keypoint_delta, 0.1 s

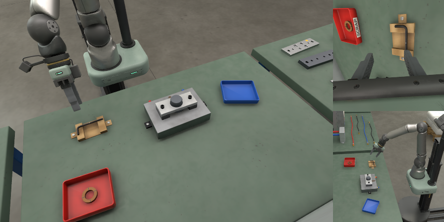R -300 463 417, 20 86 -46, -34 50 80, 60. Camera 1443, -3 77 63, 100 4 0

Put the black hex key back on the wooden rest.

done
